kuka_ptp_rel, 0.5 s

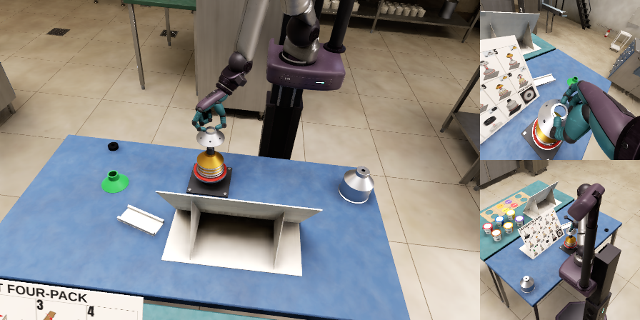R joints 46 33 4 129 5 -25 28, 406 -273 234, 35 13 -93, 35 -94 0, 18, tips 17 24 107, 17 68 108, 6 45 63, -10 42 56, -22 42 51. Torso joints 887. Base. Camera 1227 -146 893, -73 -2 -68, -9 99 7

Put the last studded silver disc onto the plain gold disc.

PTP_REL {A1 0.06, A2 6.36, A3 0.10, A4 -1.17, A5 -0.54, A6 -5.19, A7 0.23}
GRIP(2.4)
